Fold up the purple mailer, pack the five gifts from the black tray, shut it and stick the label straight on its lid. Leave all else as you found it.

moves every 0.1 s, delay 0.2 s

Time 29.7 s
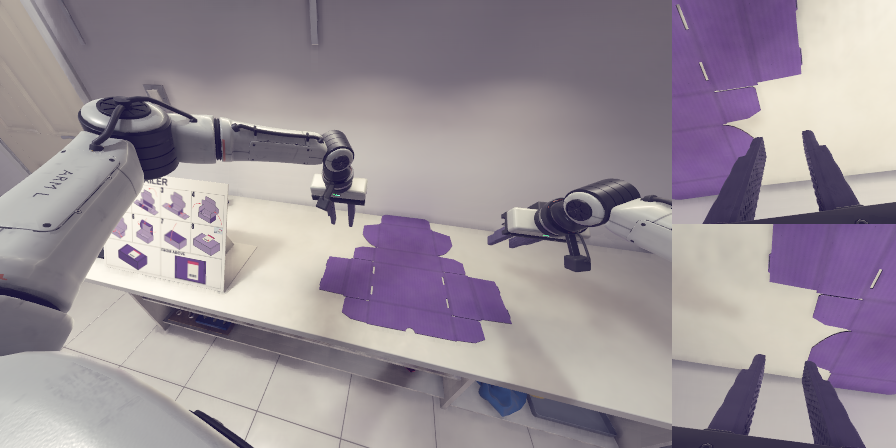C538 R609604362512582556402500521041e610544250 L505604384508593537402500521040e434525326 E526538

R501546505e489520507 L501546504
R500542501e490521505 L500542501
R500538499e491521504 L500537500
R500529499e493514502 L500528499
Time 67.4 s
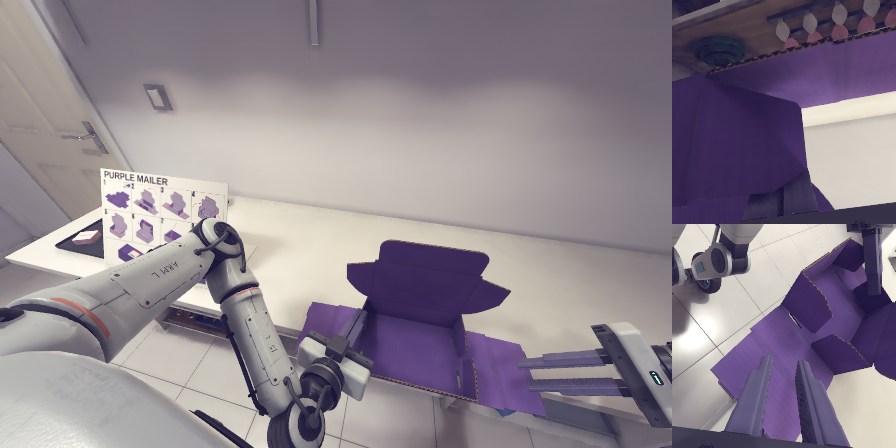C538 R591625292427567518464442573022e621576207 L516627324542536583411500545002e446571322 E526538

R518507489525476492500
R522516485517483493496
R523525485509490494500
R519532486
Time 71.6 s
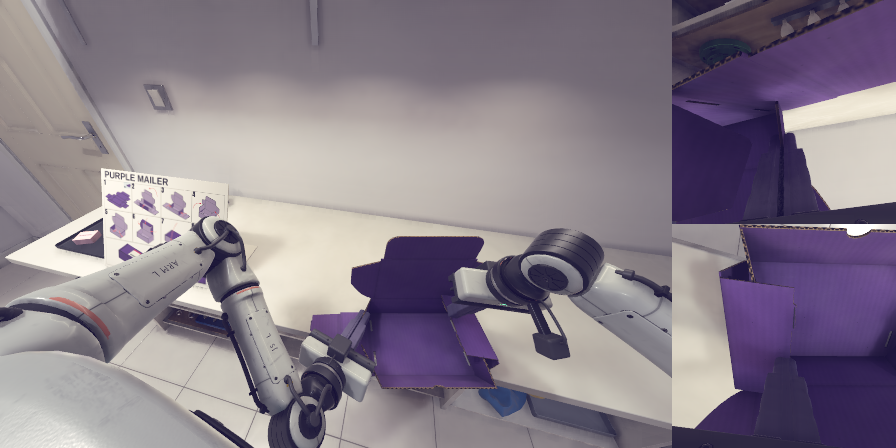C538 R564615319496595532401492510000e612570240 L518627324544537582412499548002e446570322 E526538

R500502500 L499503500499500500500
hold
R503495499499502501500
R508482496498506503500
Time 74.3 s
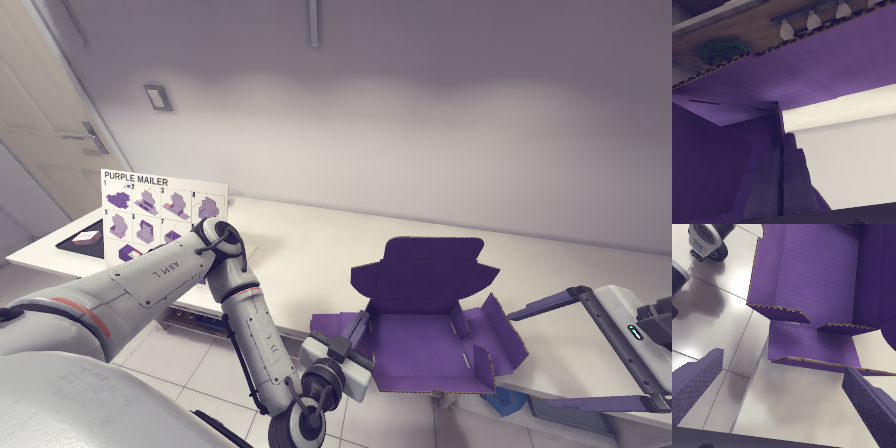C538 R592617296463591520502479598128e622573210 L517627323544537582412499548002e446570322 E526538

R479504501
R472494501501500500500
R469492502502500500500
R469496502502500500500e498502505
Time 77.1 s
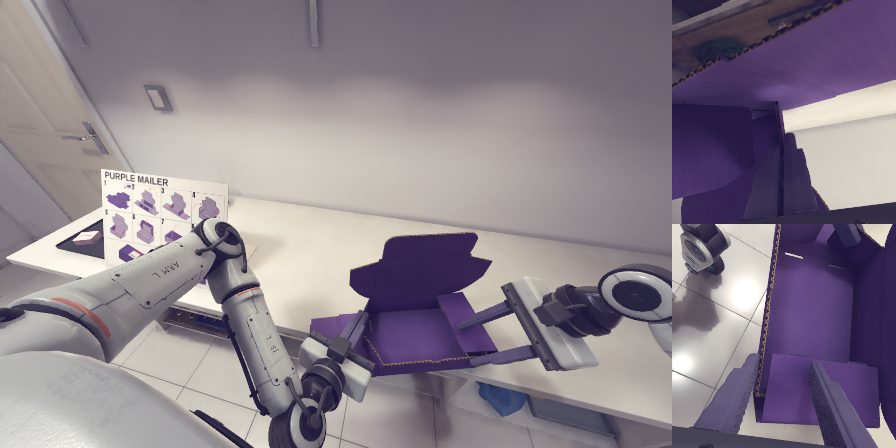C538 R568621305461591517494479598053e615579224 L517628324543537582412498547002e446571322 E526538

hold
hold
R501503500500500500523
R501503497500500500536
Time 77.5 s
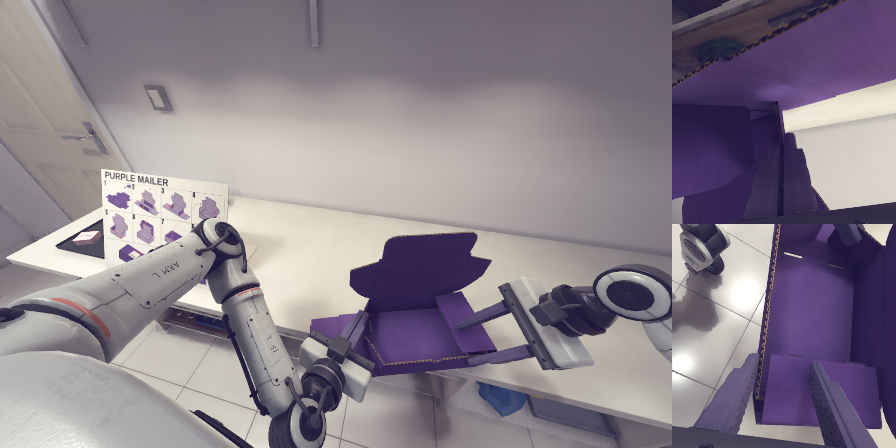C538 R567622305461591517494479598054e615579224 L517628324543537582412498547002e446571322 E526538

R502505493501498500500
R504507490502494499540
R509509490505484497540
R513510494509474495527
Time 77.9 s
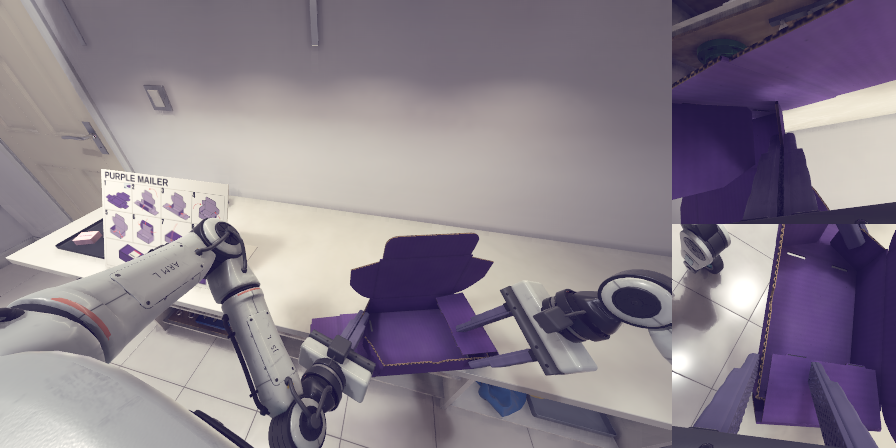C538 R567623303461590518491477597058e616580222 L517628324544537582412499547002e446571322 E526538

R515509499511467495500
R515509501512464494494
R515509504513464493500
R513507508513464493476
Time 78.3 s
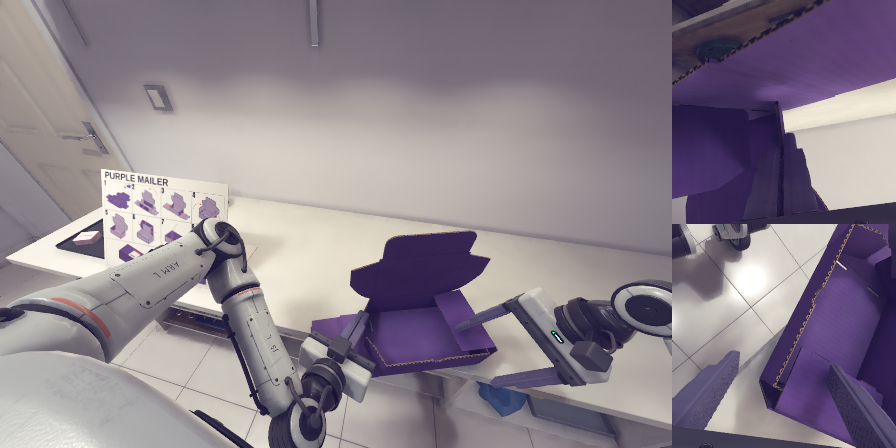C538 R572625301459590516452464580095e617579219 L517628324543537582412499547002e446570322 E526538

R510505511512464493500
R509505511512464492487
R505503512513464492500
R502501511512467493500
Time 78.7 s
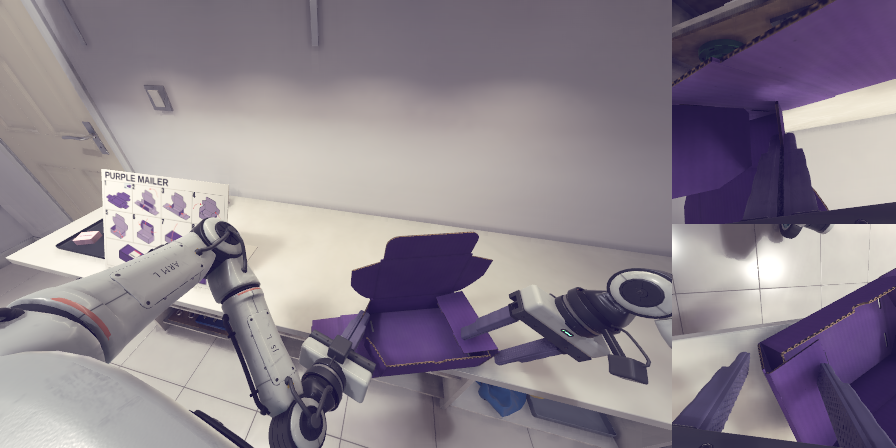C538 R576626306459590513416457533068e617577223 L517628323544537582412499548002e446570322 E526538

R501501507507480495500
R502502503
hold
hold
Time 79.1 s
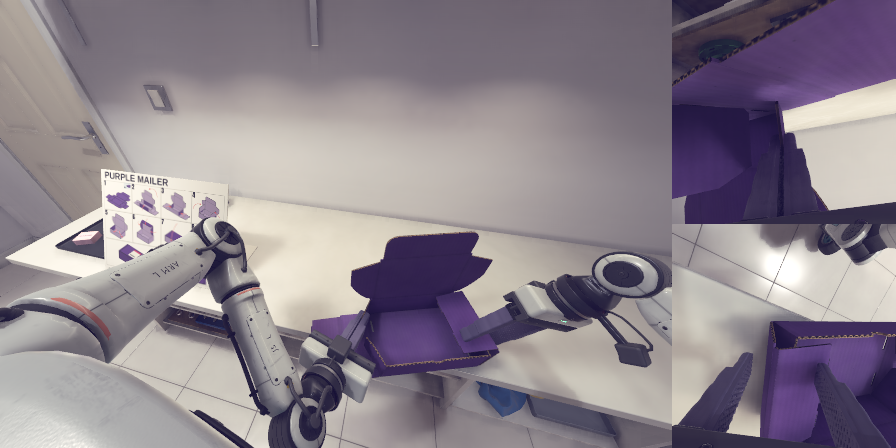C538 R576625309460591510408461492067e615576229 L517628323544537582412499548002e446570322 E526538

R502502501500500499487
hold
hold
hold
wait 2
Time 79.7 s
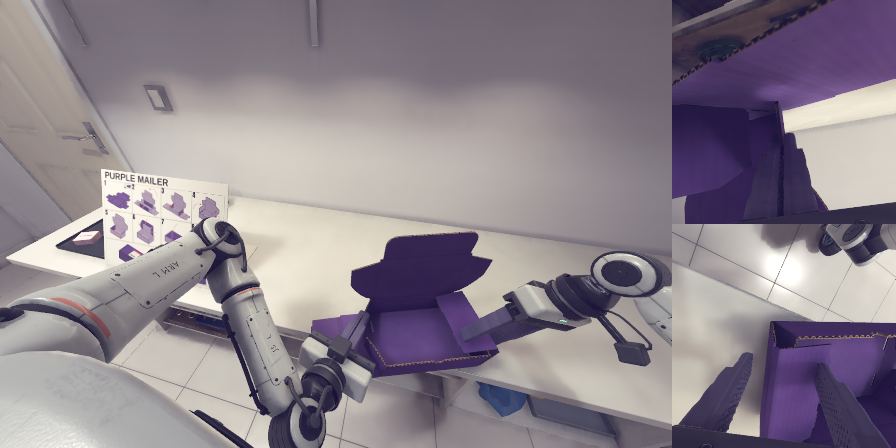C538 R576625310460591511408461492057e615576229 L517628323544537582412499548002e446570322 E526538

R503504500500500498490
R499503500500499498500
R498504499500498497490
R496504499501499496500
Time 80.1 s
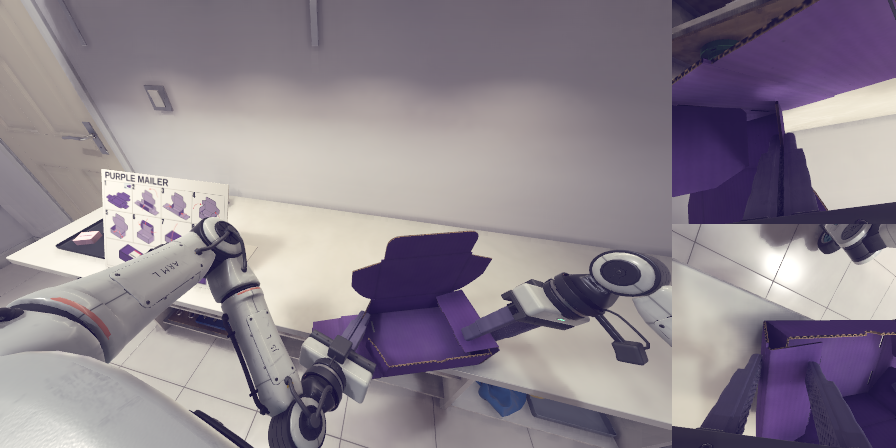C538 R575625310460591511408461492047e615576230 L518628323545537582412499548002e446570322 E526538

R496505499503500495490
R496506500503500494500
R496507500503500493492
R497509500504500491500e502500496
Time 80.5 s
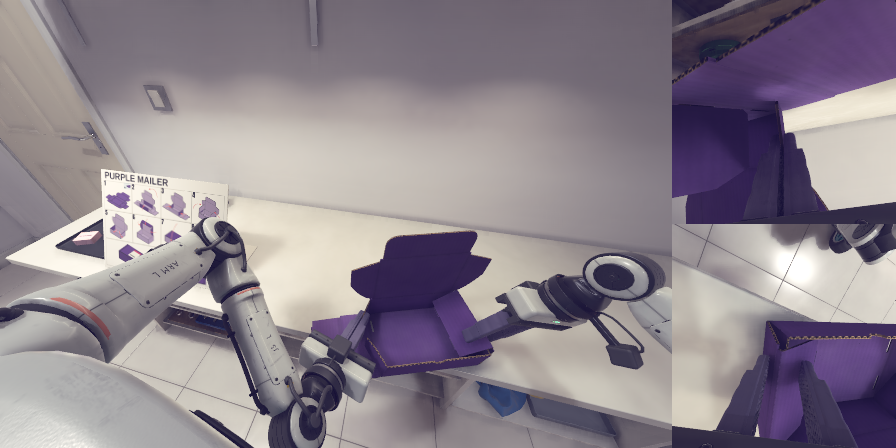C538 R574625310466593513406467491033e615576229 L517628323544537582412499548002e446570322 E526538

R497511500505500489500e502500497
R497514500504500487500
R496519500503500486500
R496523500502500486515
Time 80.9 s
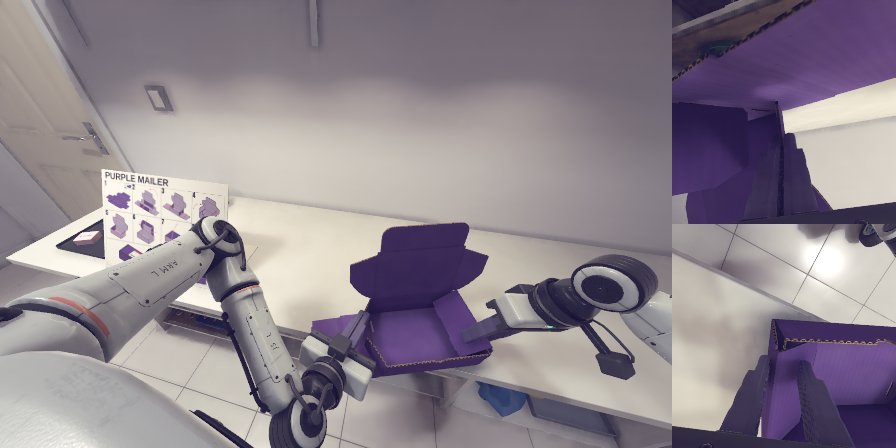C538 R574625310480596520402482490030e616575228 L517627324544538582412499547002e446570323 E526538

R496527500502500489504
R496532499
R495533499
hold
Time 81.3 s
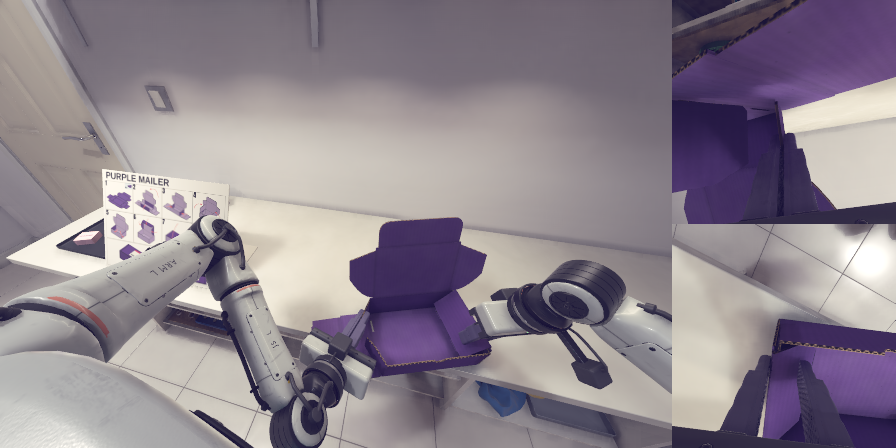C538 R574628310497597525400499490033e615575231 L517627324544538581412500547002e446570323 E526538

R502501501501500500483
R505501501
R505501502501500500490
R506501502501500500490
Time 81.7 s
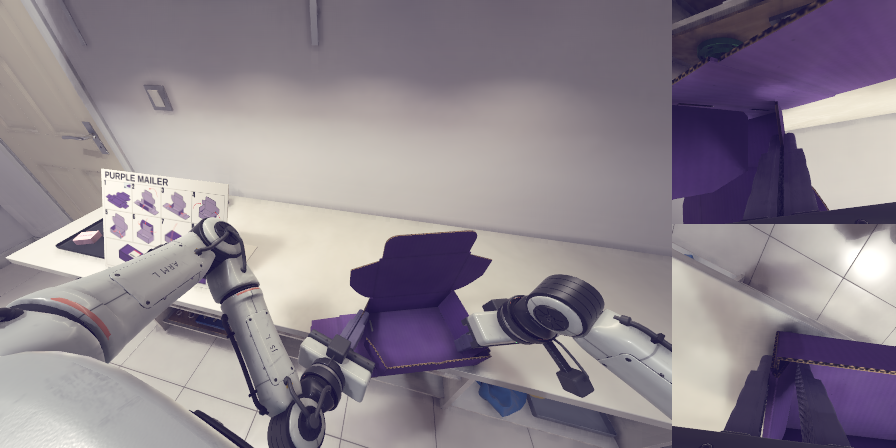C538 R573634309497597523400499490025e613577230 L517627324544536582412499547002e446570322 E526538

R505500501500500499490
R504500501500500499491
R502500501500500500492
R502500500500500500493
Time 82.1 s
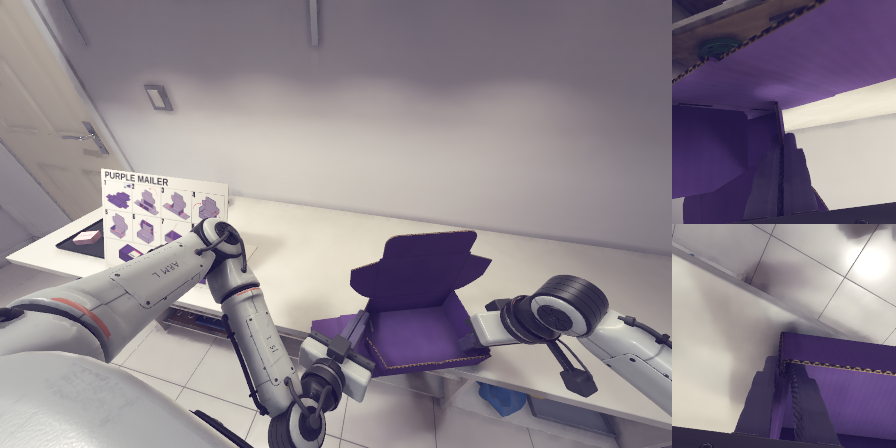C538 R575634310497597524401499490015e614577229 L517627324544536582412499547002e446570322 E526538

R501500500500500500494
R500500501500500500494
R500500501500500500495
hold
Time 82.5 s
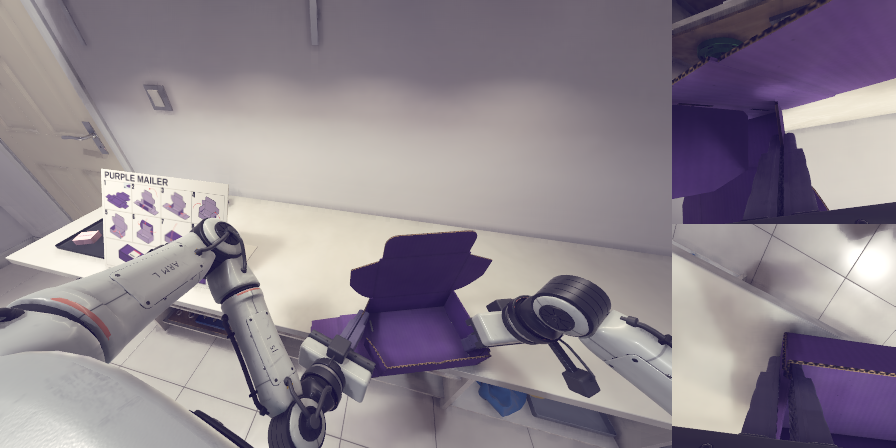C538 R576634309497597524401499490009e614577229 L517627324544536582412499547002e446571322 E526538

hold
hold
hold
hold
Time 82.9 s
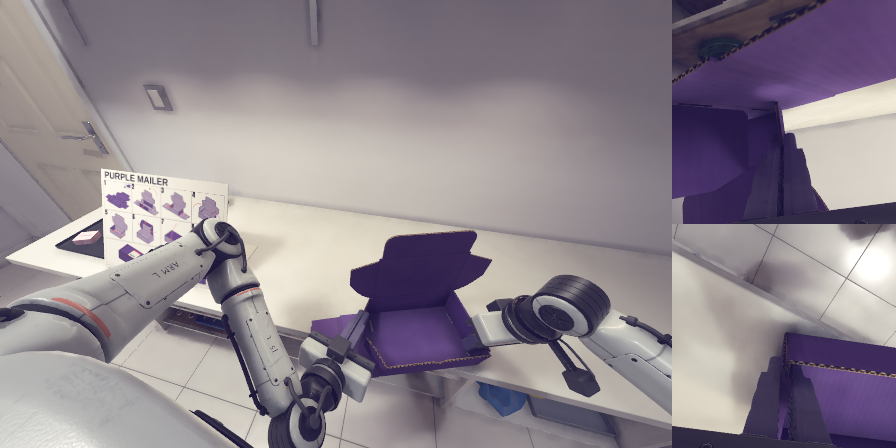C538 R576634310497597524401500489009e614577229 L517627324544536582412499547002e446571322 E526538

hold
L501503500498501501520
hold
hold
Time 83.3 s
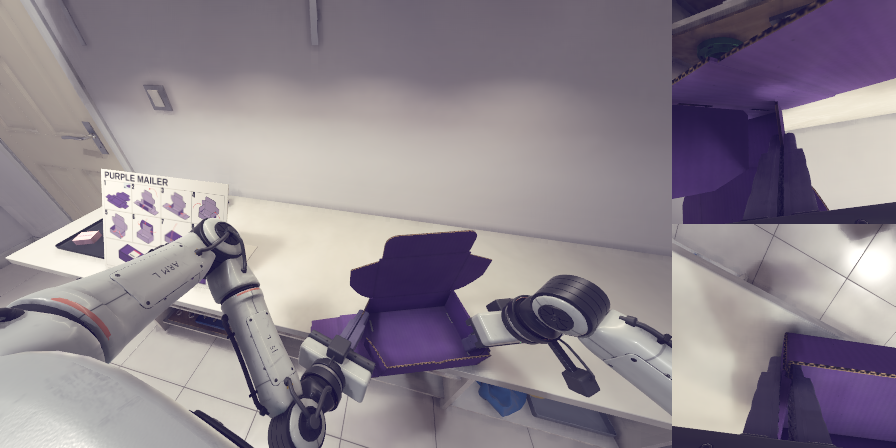C538 R576634310498597524401500489008e614577229 L517627324544536582412499547002e446571322 E526538

hold
L501501500500500500500
hold
R500500500 L500496500500500500504
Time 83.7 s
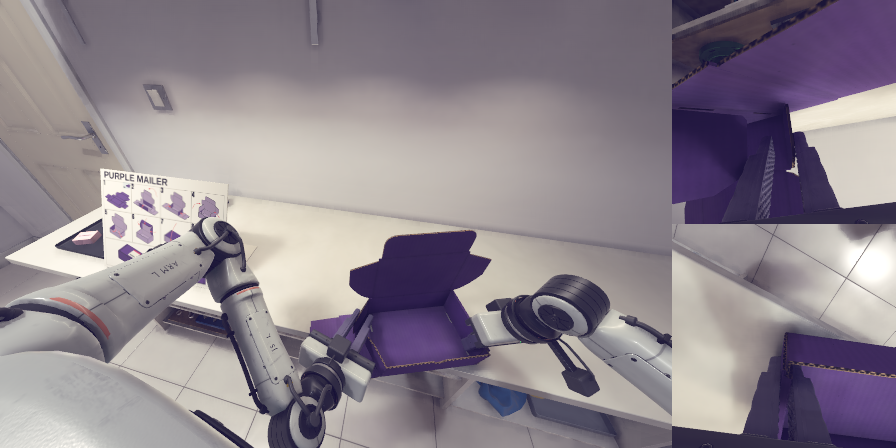C538 R575634309497597524401500489008e614577228 L517628323544537582412499548022e446570322 E526538

L500487500e491498501
R498500496500503500500 L499483501498497500518e487503498
R493499488500507500500 L496489502495492501500e490510495
R490499482500510500500 L495496502492489502516e497513494
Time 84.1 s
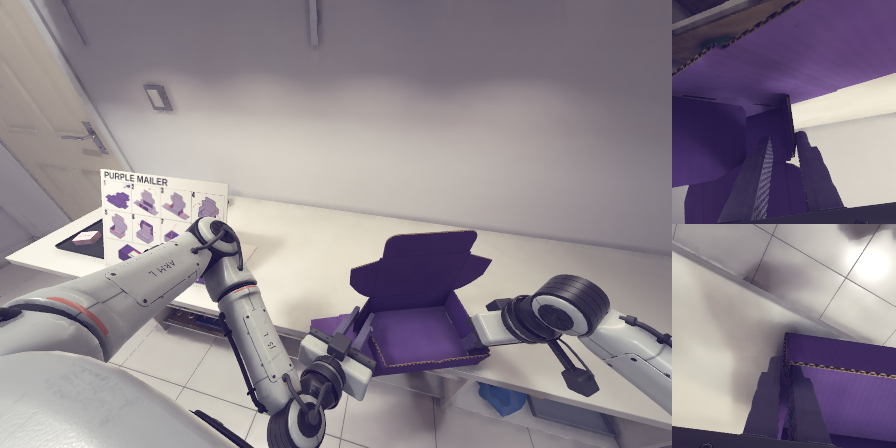C538 R575634309497597524400500490008e614577229 L517625323543538582412499547036e444570322 E526538

R488499480500512500500 L495500502491487503500
R487500478500513501500 L496502502492487503504
R486500478500513501500 L496504502492490503500
R487501481500512500500 L496506502494493502500
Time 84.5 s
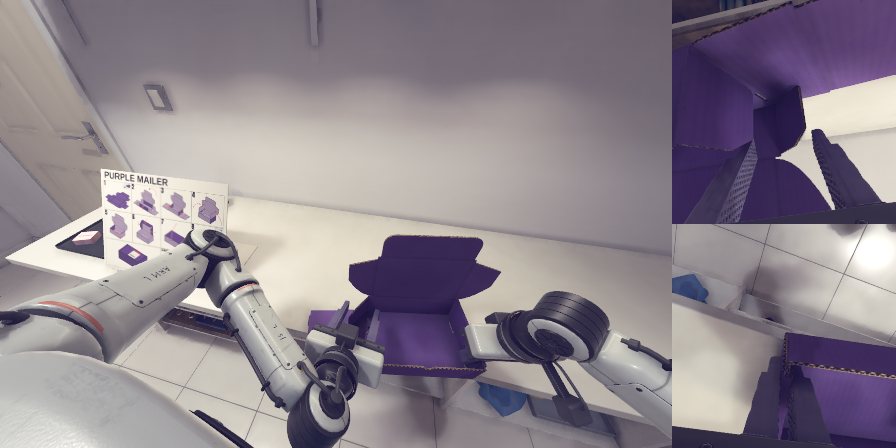C538 R570634301502597524400500507008e614579226 L515623324527549583405501531064e443575320 E526538

R489501486499509500500 L497507502496497502500
R492501490499505501500 L499512501
R496500496500502501500 L501519501
L507519498500501500480e507507496
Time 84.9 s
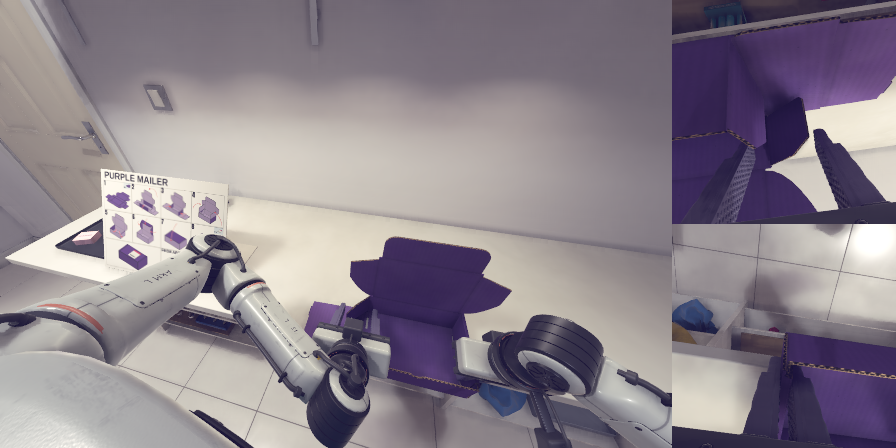C538 R566634294506597523403500523008e612582224 L514626325519557580403500523064e444577319 E526538

R500500500500500500500 L520511495500502500500e518505497
L530503495500503500466e523503497
L533499497500505500500e521499498
L530498502500507499481e513494501
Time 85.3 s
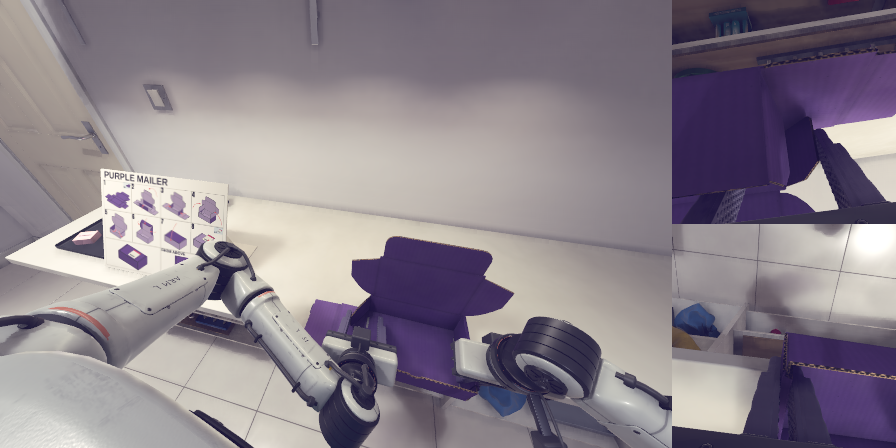C538 R565634293507597523403501526008e612583224 L520632324520557580403499524055e448579317 E526538

L525497509499508499500
L518497510499508500500
L510497505
L503492499498503499495
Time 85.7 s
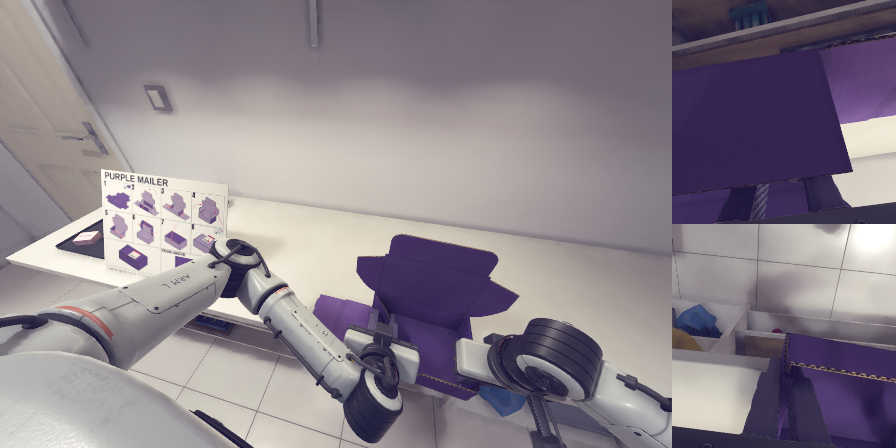C538 R566634293507597523404500528009e612583224 L531632326527557578406499533027e454578317 E526538

L498481494494502498500
L494472492488502497490
L488467492480502497490e466474514
L482469490473503496491e452470512
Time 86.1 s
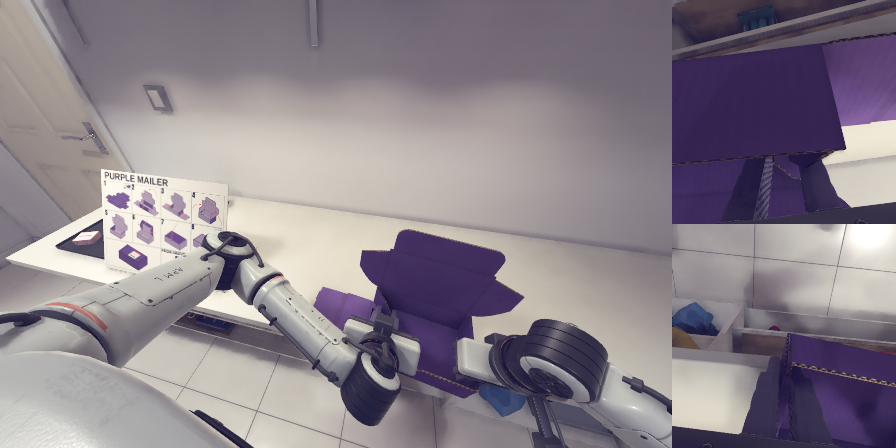C538 R565633294505597525404498527010e612583223 L530627325529562573406502535018e451575319 E526538

L474478488469503495500e438473504
L470486485467503495492
L466494484466503497500
L466501483468503497500
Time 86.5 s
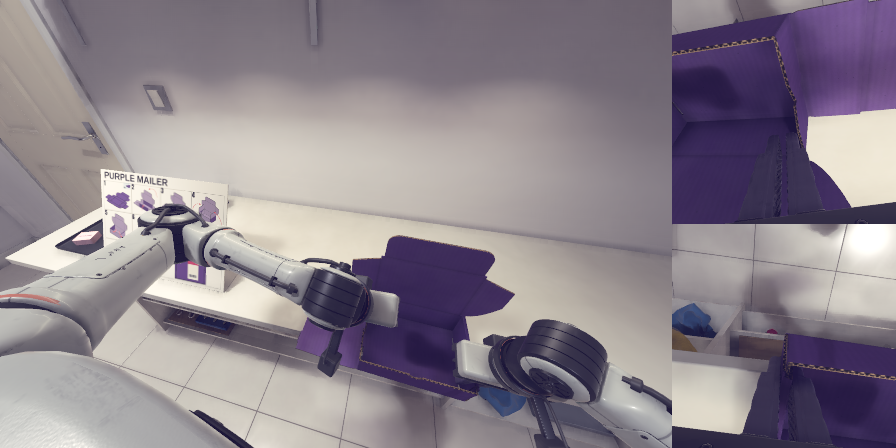C538 R565634293505597523403499524008e612583223 L521616321535585540408522533000e431564323 E526538

L466514484473502497500
L473527486481501497500
L489536490491500499500
L507532491
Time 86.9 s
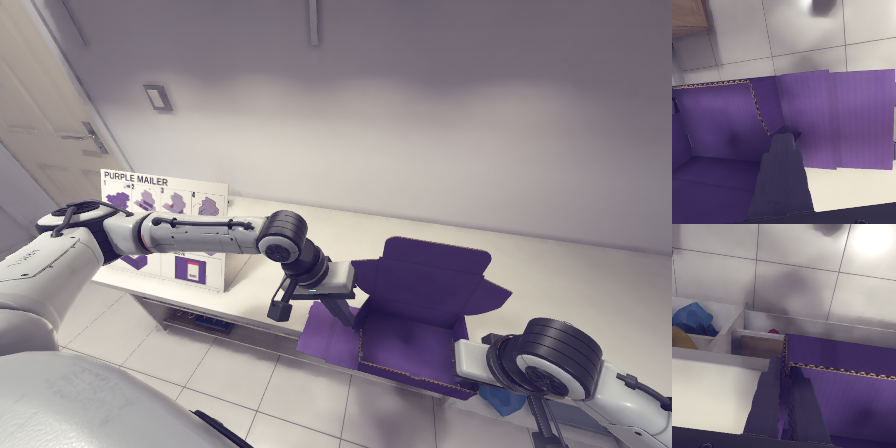C538 R565634293506597523403500524008e612583224 L506620314540592499411539522000e406558315 E526538

L525518491
L533506488e533512514
L531500483
L525499478
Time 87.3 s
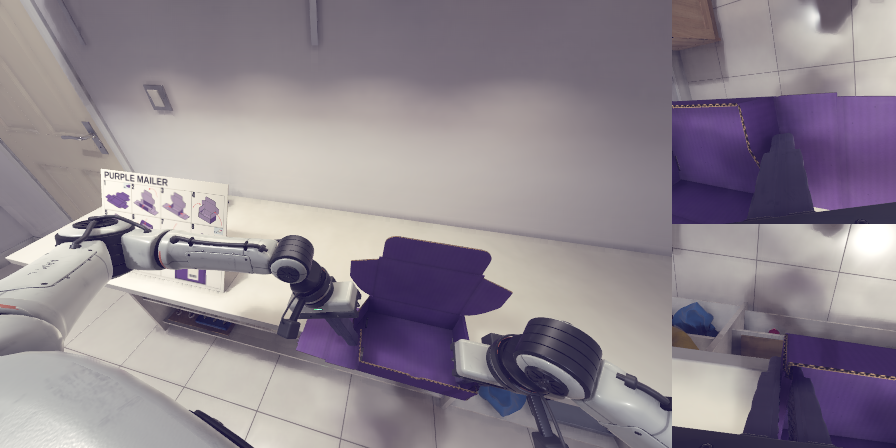C538 R565634293506597523403500524008e612583224 L512631309540591495411540520000e408564314 E526538

L517499477
L510500481500500499500
L504500490
hold
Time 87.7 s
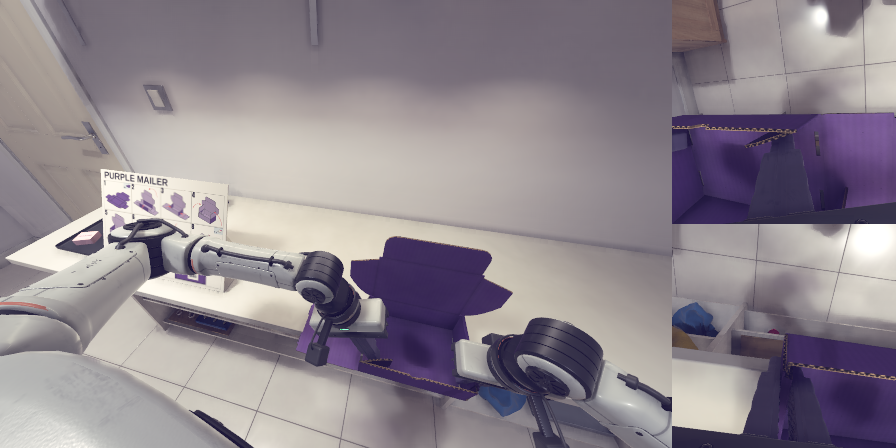C538 R565634293505597523403500524008e612583224 L522631300540592495411540520000e420569318 E526538

hold
hold
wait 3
L497500507
L494500514
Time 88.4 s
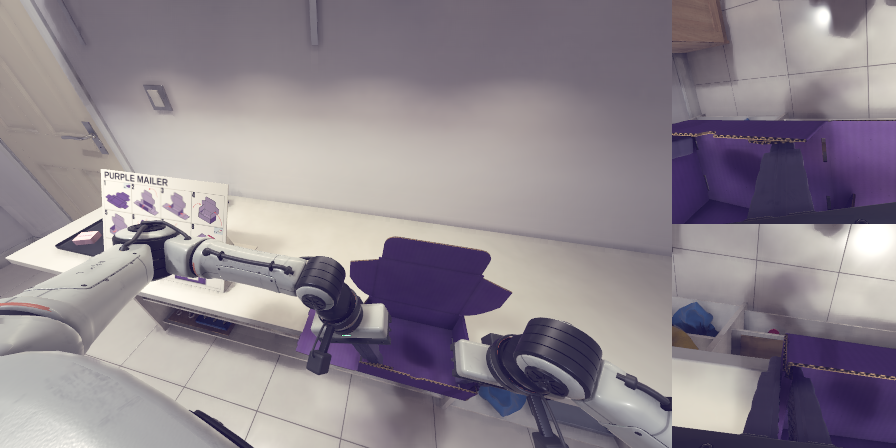C538 R565634293506597523403500524008e612583224 L522631299541591495411541520000e422570318 E526538

L490500519502499500500
L485500520504498499500
L479500518506497498500
L474500517509496498500
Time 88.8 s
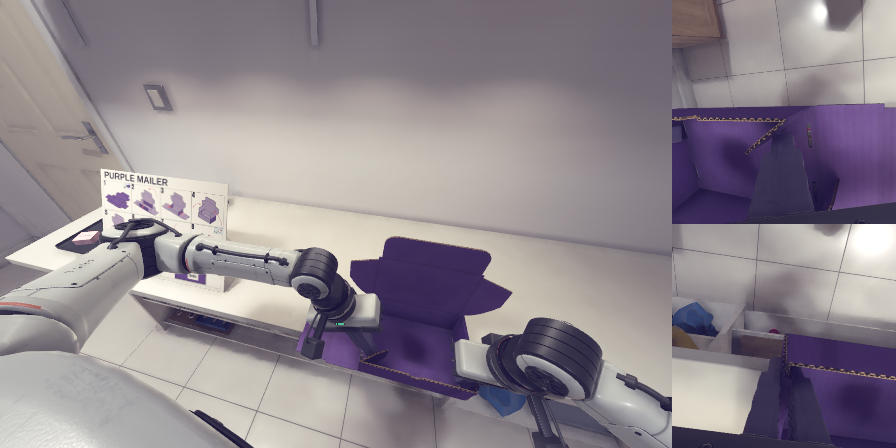C538 R565634293506597523403500524008e612583224 L519631306541591497411540520000e418568318 E526538

L472500522513494497500
L475500527515493497500
L489499530516493497500
L506500529515493497500e504508500
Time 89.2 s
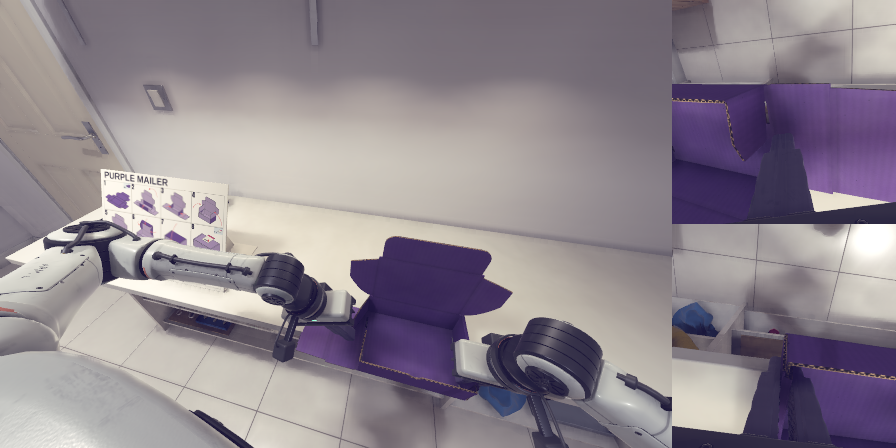C538 R565634293506597523403500524008e612583224 L507631315544589515411541520000e405565312 E526538

L526501515511495497500e526517509
L540501501506497498500e542523514
L540500498503499500500
L534500502
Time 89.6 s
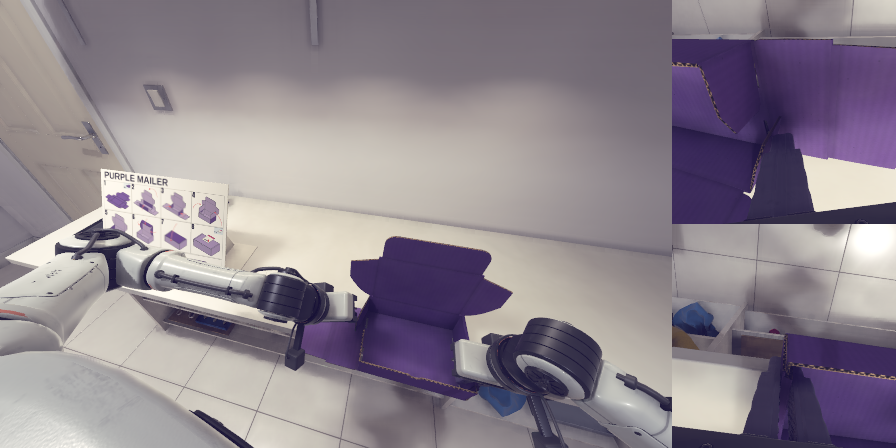C538 R565634293506597523403500524008e612583224 L513631324546582535411541521000e406568312 E526538

L527500506
L521500507500500499500
L512499506
L503499502
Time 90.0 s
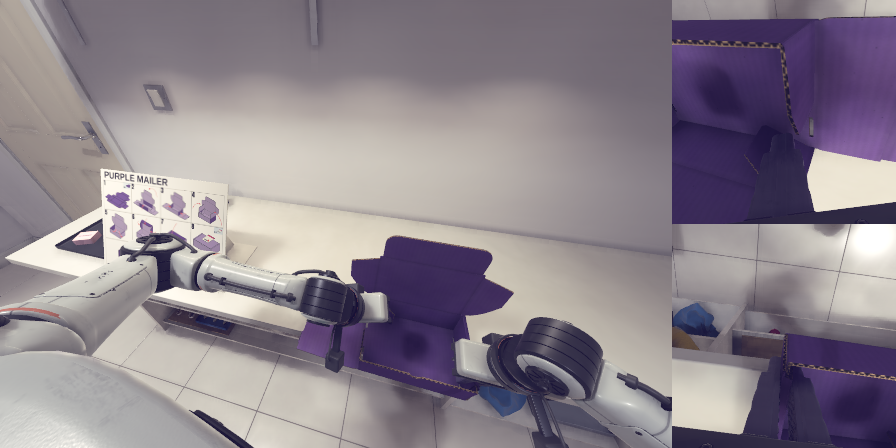C538 R565634293506597523403500525008e612583224 L527631325545581537411540521000e422575316 E526538

L492500497
L484500493
L478500493499500500500
L476500494498501501500
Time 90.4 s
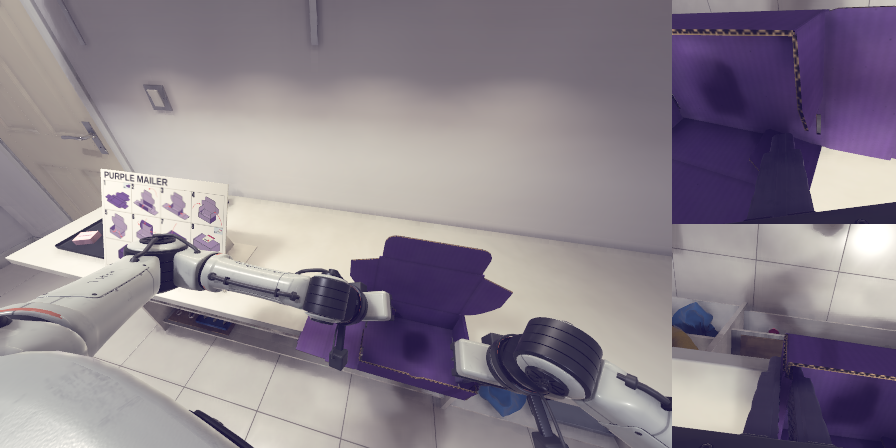C538 R565634293506597523403500524008e612583224 L527631325546581537411541521000e423575316 E526538

L475498496496502501500e474484496
L475493498494503501500
L484477497491504502500
L496464494490504503500
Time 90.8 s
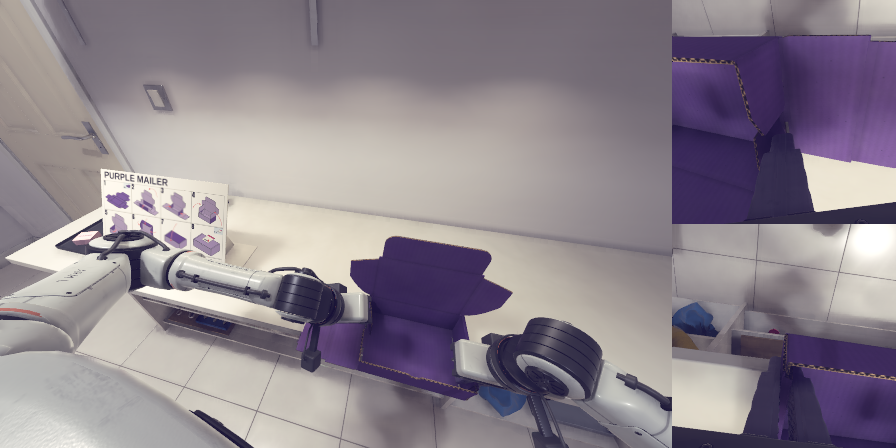C538 R565634293506597523403500524008e612583224 L516630323546583532411541521000e413571314 E526538

L501474495493503502500
L501491498
hold
hold
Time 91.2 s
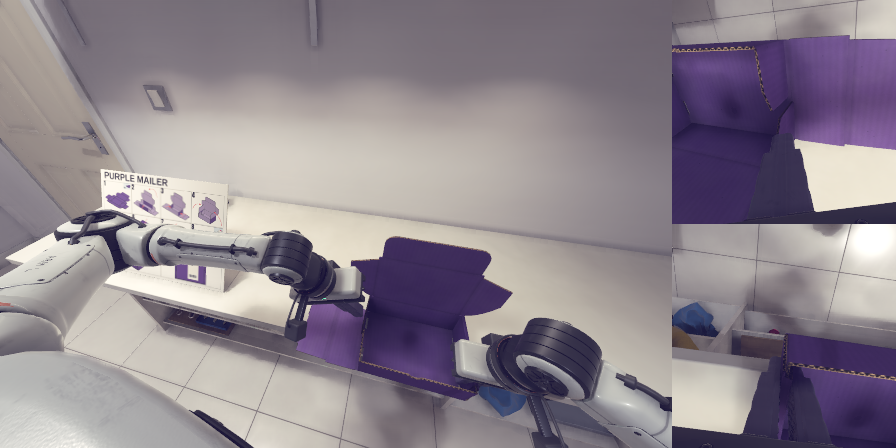C538 R565634293506597523403500524008e612583224 L513619321545587521411541521000e408563315 E526538

R500499500500500500508 L517485497497503500500
L534473493493505500500
L545481491493504500500e546496519
L551494490495502499500
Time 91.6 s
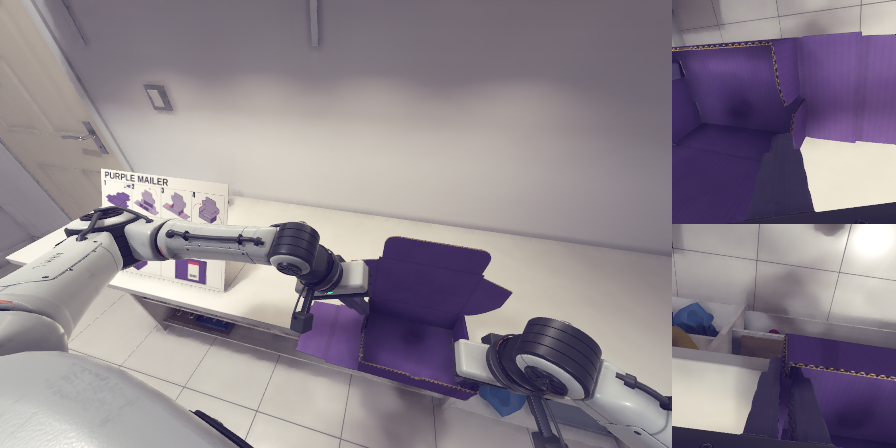C538 R565634293506597523403500524008e612583224 L519615320546588516412542522000e412562317 E526538

R500500500 L553499490496502499500
L552500490496502499500
L552501490496502498500
L553501490497502498500
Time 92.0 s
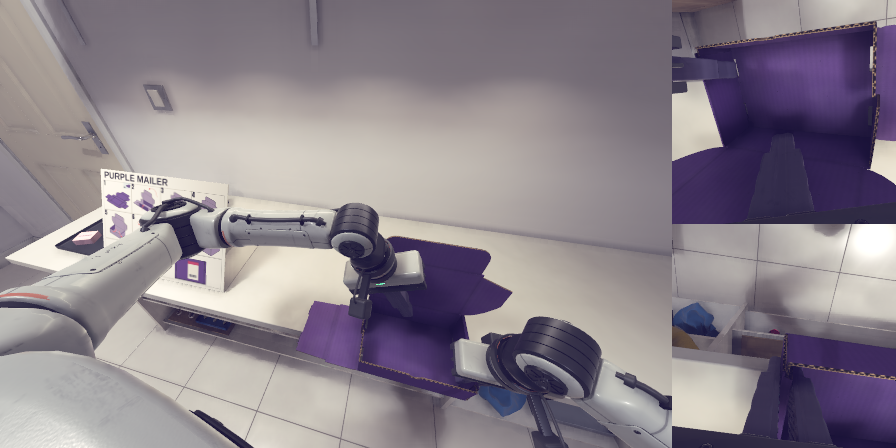C538 R565634293506597523403500524009e612583225 L541612316546588507413544522000e434562324 E526538

L552506490498501498500
L546512489e542503492
L527510493e525501494
L509503499
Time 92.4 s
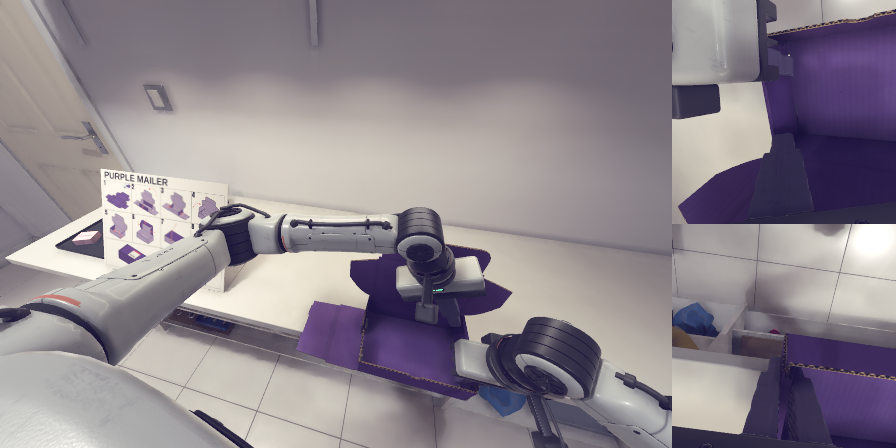C538 R565634293506597523403500524009e612583225 L564614311547588501414546521000e456565323 E526538

hold
hold
L500507500
L500514500
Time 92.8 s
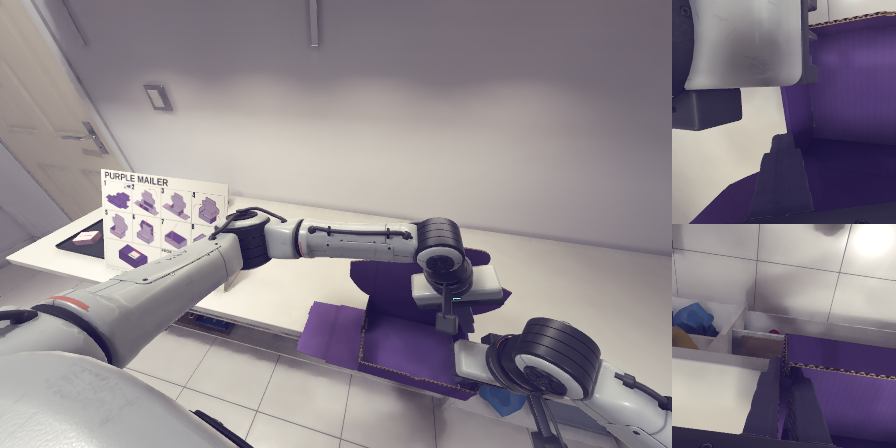C538 R565634293506597523403500524009e612583224 L569616310548588502414547521000e463565321 E526538

L500516501
L500516501
L499518500
L499523500
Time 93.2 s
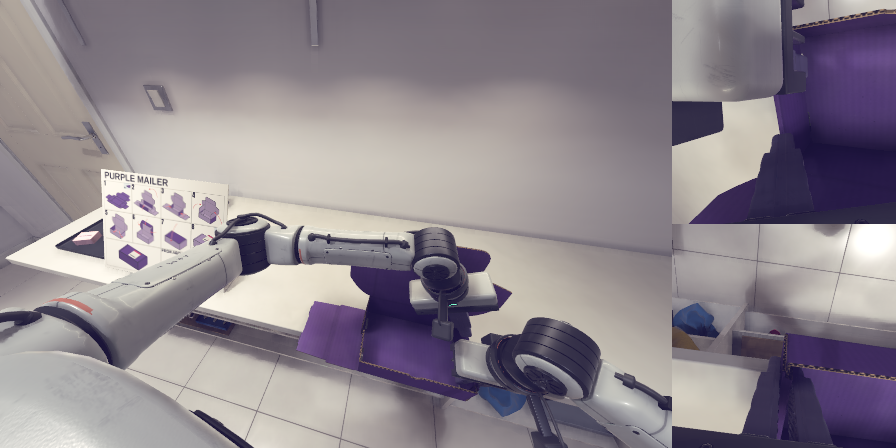C538 R565634293506597523403500524009e612583224 L569620310549587502415547522000e462568321 E526538

L498524501
hold
hold
hold
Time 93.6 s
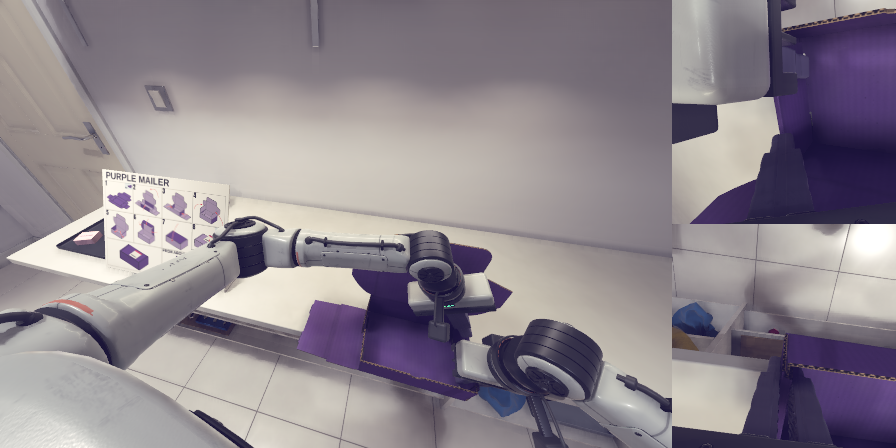C538 R566635294505597523403500524009e613583224 L570620311551586501416550522000e461569321 E526538

hold
R499498501500500500514
R499498501500500500505
hold
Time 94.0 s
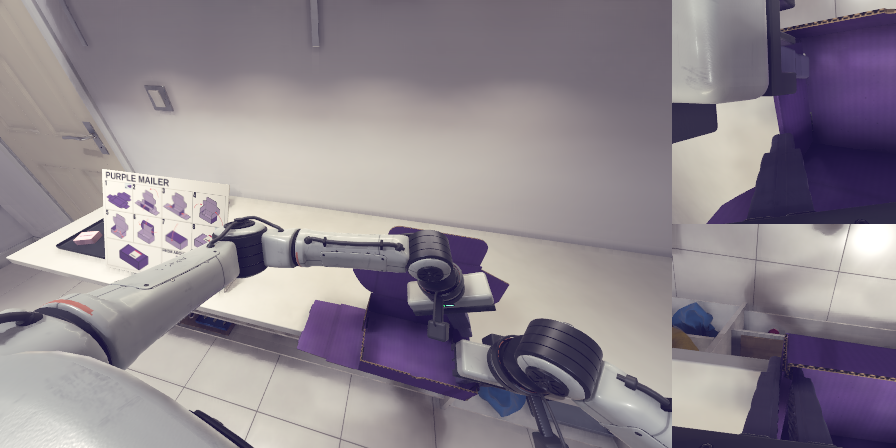C538 R566635294505597523403500524009e613583224 L570620311552586501416550522000e461569321 E526538

hold
R501500500500500499497
R502501501500500499497
R500502501499500500493
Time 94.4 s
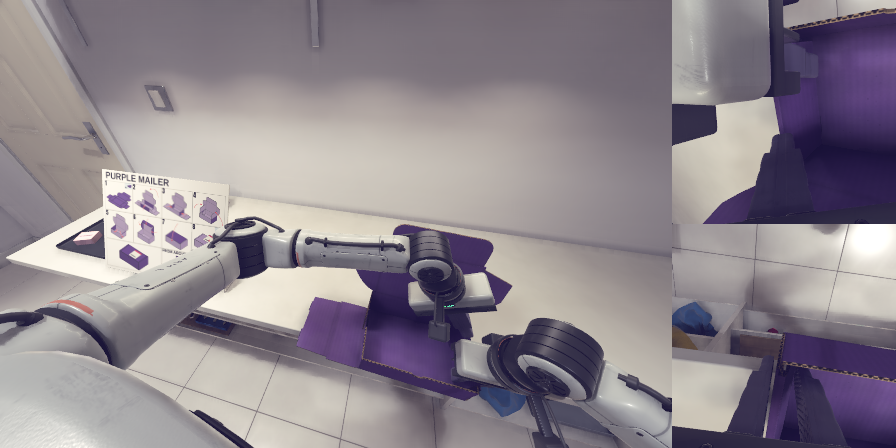C538 R565634294506597524403500524015e613583225 L570620311552585501417551522000e461570321 E526538

R500501501499500500493
R500501501500500500493
R502501501500500500497
hold
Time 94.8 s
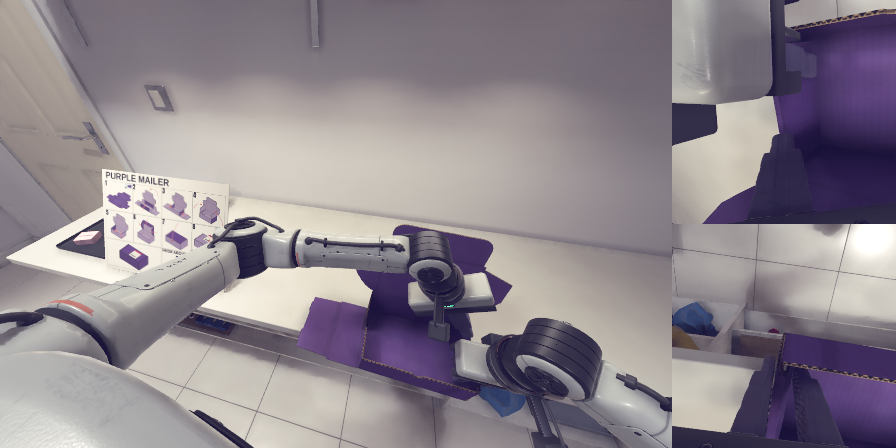C538 R565634293506597524403500524020e613583225 L570620310552585501417551522000e461570321 E526538

hold
R501502501499500500497 L496523501
hold
hold
